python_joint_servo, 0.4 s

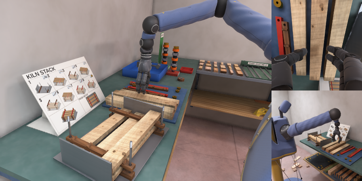R joints 119 36 -120 106 -72 19 50, 756 -217 968, -1 0 -100, -28 96 0, 62, tips 0 -43 176, 15 42 178, -15 42 178. Torso joints 623. Base. Camera 193 617 1372, 55 -74 -39, -79 -61 5
arm.servo_j([2.072, 0.632, -2.099, 1.849, -1.260, 0.325, 0.874])
arm.gripper.move(0.062)
arm.move_thumb(0.000, -0.043, 0.176)
arm.move_index(0.015, 0.042, 0.178)
arm.move_middle(-0.015, 0.042, 0.178)
torso.move(0.623)
base.move(0.000, 0.000, 0.000)

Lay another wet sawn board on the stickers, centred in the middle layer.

arm.servo_j([2.012, 0.634, -2.122, 1.856, -1.206, 0.258, 0.886])
arm.move_index(0.015, 0.041, 0.178)
arm.move_middle(-0.015, 0.041, 0.178)
